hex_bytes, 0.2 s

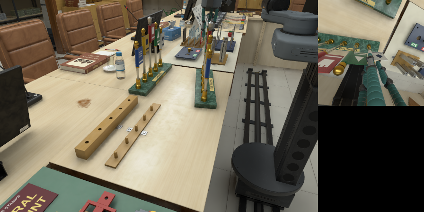R 264 284 1228, -1 100 0, -67 0 74, 32. Base. Camera 535, 0 52 86, 100 0 0

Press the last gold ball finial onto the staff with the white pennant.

800800800800800800B6B800800800
